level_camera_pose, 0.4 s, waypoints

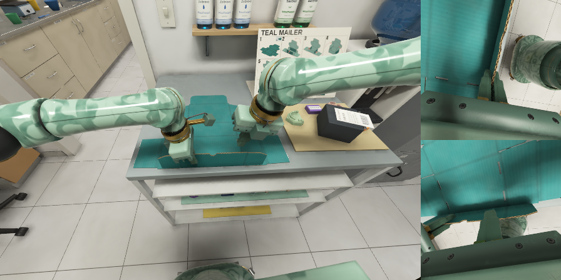R 92 345 284, -22 97 11, 97 22 5, 0. L -53 402 259, 22 98 0, 5 -1 -100, 3. Base. Head -8 50. Camera 454, 0 77 64, 100 0 0
R523586321478597511597522505000 L487600315522598500505499400003 B500500500 E500500

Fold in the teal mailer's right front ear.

R536592309469594515595530505000 L487602315522598499505498400000
